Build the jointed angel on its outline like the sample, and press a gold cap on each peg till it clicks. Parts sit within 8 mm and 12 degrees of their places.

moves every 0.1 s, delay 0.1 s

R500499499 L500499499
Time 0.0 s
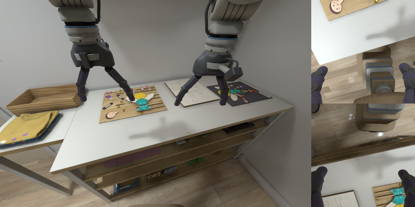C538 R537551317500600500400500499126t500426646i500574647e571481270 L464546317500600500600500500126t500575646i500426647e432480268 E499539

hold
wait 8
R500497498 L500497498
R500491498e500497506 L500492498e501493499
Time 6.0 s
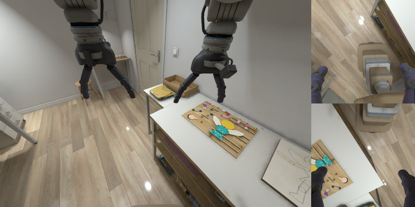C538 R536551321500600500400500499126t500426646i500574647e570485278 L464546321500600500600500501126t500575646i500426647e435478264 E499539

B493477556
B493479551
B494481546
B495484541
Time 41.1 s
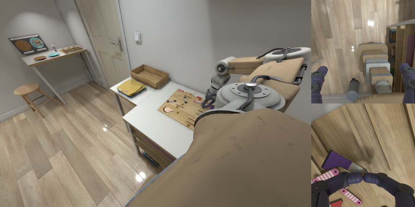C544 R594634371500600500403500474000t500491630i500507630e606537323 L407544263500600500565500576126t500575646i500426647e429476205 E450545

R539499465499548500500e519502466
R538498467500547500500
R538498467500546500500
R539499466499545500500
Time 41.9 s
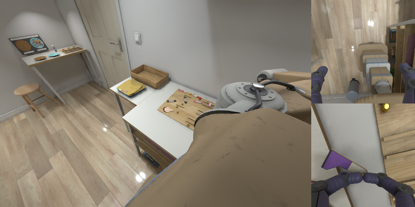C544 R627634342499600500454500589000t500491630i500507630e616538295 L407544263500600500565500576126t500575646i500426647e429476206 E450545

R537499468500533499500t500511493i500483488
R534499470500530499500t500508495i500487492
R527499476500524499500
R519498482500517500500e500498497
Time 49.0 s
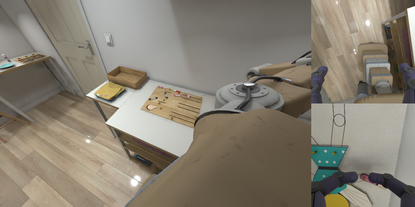C544 R622634361505600503404504527016t500483630i500516631e609531316 L407544263500600500565500576126t500575646i500426647e429476206 E450545

R479498529499454497500e485499527
R479498529498453497500e484503527
R479498528498454497500
R479498528498454497500
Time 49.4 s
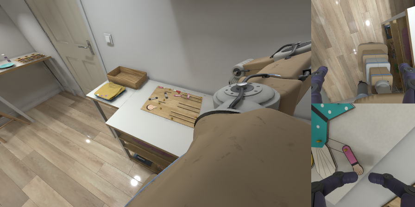C544 R613634374507600503409508459016t500483630i500516631e603532327 L407544263500600500565500576126t500575646i500426647e429476205 E450545

R479499528498454496500
R478499529498455496500
R478498529497457497500
R479498528497459497500
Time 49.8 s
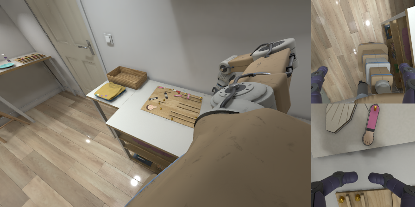C544 R604634388509600504454508412016t500483630i500516631e594535337 L407544263500600500565500576126t500575646i500426647e429476205 E450545

R479498529498461496500
R480498529498463496500
R481499526497467497500
R484499519498474497500
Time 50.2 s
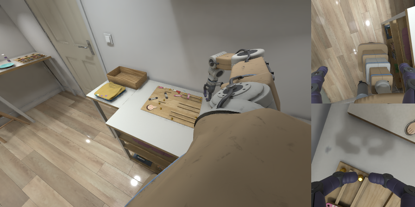C544 R595634401510599505507505400016t500483630i500516631e581546347 L407544263500600500565500576126t500575646i500426647e429476205 E450545

R488499511498481498500
R491500508498485498500
R492498509499486498500
R493496512500485498500e474505508 Le502502504
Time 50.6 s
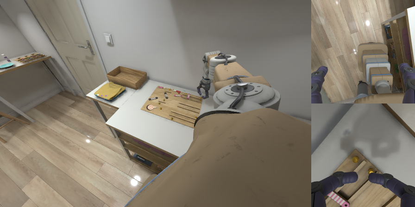C544 R591634406511599506532502405016t500483630i500516631e567550353 L407543263500600500565500576126t500575646i500426647e430476205 E450545

R494496510499486498500e480502505
R495496504
hold
hold
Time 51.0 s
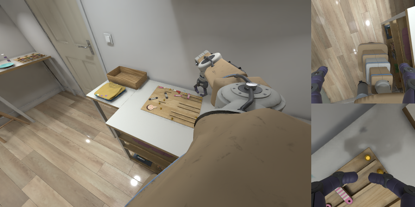C544 R589634410512599506544500410016t500483630i500516631e562551354 L407544262500600500565500576126t500575646i500426647e429476205 E450545

hold
hold
B501500500
R500498497500499500500 B506500504
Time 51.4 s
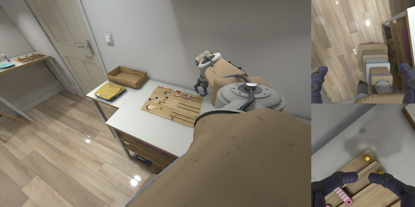C544 R589634410512599506544500410016t500483630i500516631e562551354 L407544262500600500565500576126t500575646i500426647e429476205 E450545

B514501511
B523501518
B530501523
B536502528
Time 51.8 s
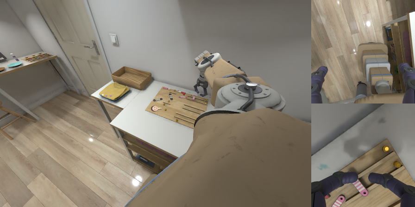C544 R589634410512599506544500410016t500483630i500516631e561551355 L406544263500600500565500576126t500575646i500426647e429476205 E450545

B541502532
B542502532
B543503533
B540503531
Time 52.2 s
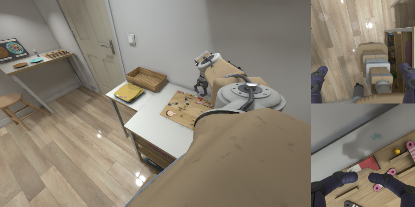C544 R589634409512599506544500410016t500483630i500516631e562551354 L407544262500600500565500576126t500575646i500426647e429476204 E450545

B537502529
B531501524
B524501519
B515501512
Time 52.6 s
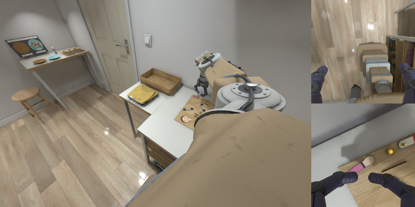C544 R590634409512599506544500410016t500483630i500516631e563551354 L407544262500600500565500576126t500575646i500426647e430476204 E450545

hold
hold
hold
hold
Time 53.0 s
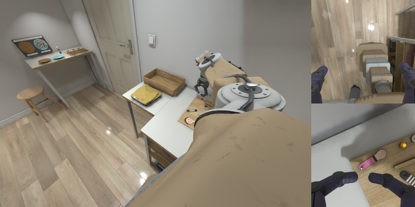C544 R590634410512599506544500410016t500483630i500516631e562551355 L407543262500600500565500576126t500575646i500426647e429476205 E450545

hold
hold
hold
hold
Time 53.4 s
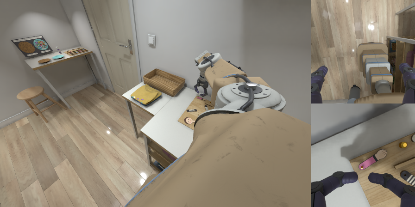C544 R589634410512599506544500410016t500483630i500516631e562551354 L407544262500600500565500576126t500575646i500426647e429476205 E450545

hold
hold
R499502498
R499506498
